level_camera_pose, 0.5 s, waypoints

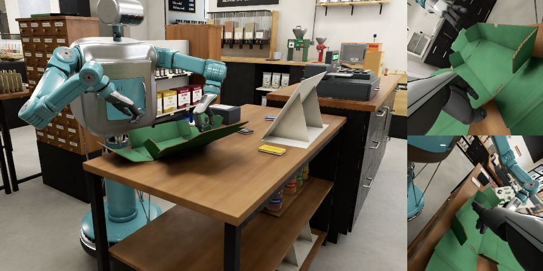R -285 318 1119, 7 99 -14, 77 3 64, 0, tips 65 96 80, 23 70 99, 5 72 105. L 16 352 1209, 28 96 -2, 73 -19 66, 15, tips 15 -25 125, 15 -68 126, 6 -43 74. Base. Camera 425, 0 30 95, 100 0 0
R429579530507599486577503564000t500500500i500500500m500500500 L504588552528596498573481566015t500500500i500500500m500500500 B500500500

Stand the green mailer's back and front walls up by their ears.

L505589554528596498571481568004t500493500i501510500
